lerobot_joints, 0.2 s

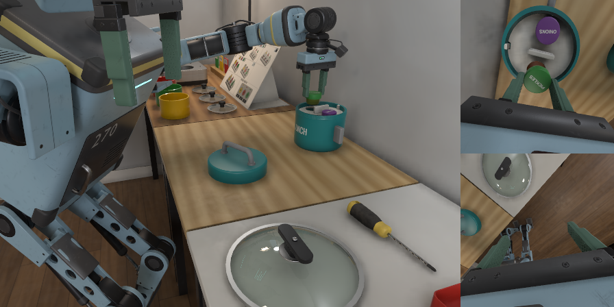R joints 24 134 35 103 137 -97 34, 402 -331 348, 0 0 -100, 0 -100 0, 110. L joints 131 52 -84 82 93 -103 -21, 575 375 158, 0 0 -100, -78 -63 0, 48. Torso joints 328. Base. Camera 593 -690 438, -24 87 -43, 97 26 -2
{"right_j1.pos": 23.5, "right_j2.pos": 133.7, "right_j3.pos": 34.9, "right_j4.pos": 103.0, "right_j5.pos": 137.4, "right_j6.pos": -97.1, "right_j7.pos": 33.6, "right_grip.pos": 100, "left_j1.pos": 130.7, "left_j2.pos": 52.3, "left_j3.pos": -84.4, "left_j4.pos": 81.6, "left_j5.pos": 93.3, "left_j6.pos": -103.0, "left_j7.pos": -21.1, "left_grip.pos": 44, "t1.pos": 328.3, "forward.pos": 0.0, "left.pos": 0.0, "turn_left.pos": 0.0}

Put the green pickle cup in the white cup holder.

{"right_j1.pos": 23.5, "right_j2.pos": 133.7, "right_j3.pos": 34.9, "right_j4.pos": 103.0, "right_j5.pos": 137.4, "right_j6.pos": -97.0, "right_j7.pos": 33.6, "right_grip.pos": 100, "left_j1.pos": 130.4, "left_j2.pos": 52.3, "left_j3.pos": -84.5, "left_j4.pos": 81.5, "left_j5.pos": 93.1, "left_j6.pos": -102.7, "left_j7.pos": -21.3, "left_grip.pos": 39, "t1.pos": 328.3, "forward.pos": 0.0, "left.pos": 0.0, "turn_left.pos": 0.0}
